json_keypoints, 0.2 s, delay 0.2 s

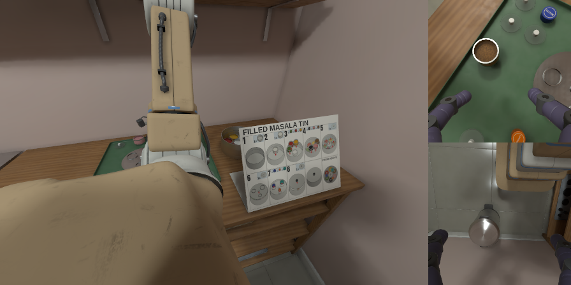R 273 -212 125, 0 0 -100, 0 100 0, 126, tips 0 -74 146, 0 74 147. L -68 582 128, -35 -25 -90, -58 82 0, 72, tips 0 44 146, 0 -44 147. Base. Head 75 35. Camera 44 87 501, 22 78 -58, 96 -27 0
{"right": {"points": [273.5, -211.7, 245.4, 273.1, -284.8, 125.4, 273.3, -138.7, 125.3], "thumb": [0.0, -74.4, 146.1], "index": [0.0, 73.6, 146.7]}, "left": {"points": [-26.4, 612.0, 236.8, -94.3, 619.6, 128.1, -41.7, 544.7, 128.5], "thumb": [0.0, 44.2, 145.9], "index": [0.0, -44.0, 146.5]}, "base": [0.0, 0.0, 0.000], "head": [1.301, 0.618]}

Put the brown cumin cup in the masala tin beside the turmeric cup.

{"right": {"points": [274.4, -211.7, 245.2, 274.2, -284.6, 125.1, 274.3, -138.5, 125.3]}, "left": {"points": [-56.0, 568.4, 235.9, -123.6, 586.6, 128.2, -83.2, 504.4, 128.0], "thumb": [0.0, 43.8, 145.9], "index": [0.0, -44.3, 146.5]}, "head": [1.299, 0.619]}
